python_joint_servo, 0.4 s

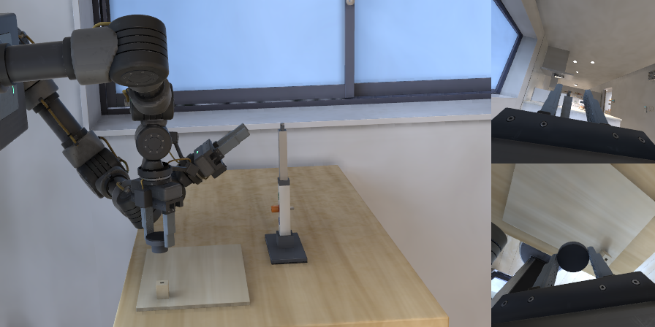R joints 97 6 -120 107 -60 -2 144, 443 -73 849, 0 0 -100, 70 -71 0, 54. L joints 32 6 -69 83 72 6 -168, 627 77 1035, 82 3 57, 4 -100 0, 41. Torso joints 736. Base. Camera 588 -1518 1367, 3 97 -25, 100 -4 -3
right.servo_j([1.694, 0.110, -2.101, 1.871, -1.041, -0.027, 2.509])
right.gripper.move(0.054)
left.servo_j([0.550, 0.102, -1.204, 1.444, 1.252, 0.099, -2.934])
left.gripper.move(0.041)
torso.move(0.736)
base.move(0.000, 0.000, 0.000)

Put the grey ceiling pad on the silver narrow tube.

right.servo_j([1.692, 0.108, -2.101, 1.863, -1.041, -0.024, 2.504])
right.gripper.move(0.044)
left.servo_j([0.551, 0.102, -1.203, 1.437, 1.252, 0.104, -2.926])
base.move(0.001, 0.000, 0.008)
